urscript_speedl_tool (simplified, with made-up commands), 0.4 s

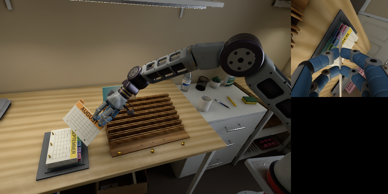R -148 515 513, -62 67 -41, -28 -67 -69, 0, tips 19 -5 146, 18 7 146, -18 7 146, -18 -6 145. Base. Camera 1458, 6 58 81, 100 -10 0

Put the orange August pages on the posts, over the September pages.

speedl(in_tool([0.011, 0.082, 0.169, -0.56, -0.53, 0.84]), a=5)
rq_move(255)
set_thumb([0.000, 0.000, 0.000])
set_index([0.000, 0.000, 0.000])
set_middle([0.000, 0.000, 0.000])
set_ring([0.000, 0.000, 0.000])
set_base([0.000, 0.000, 0.000])
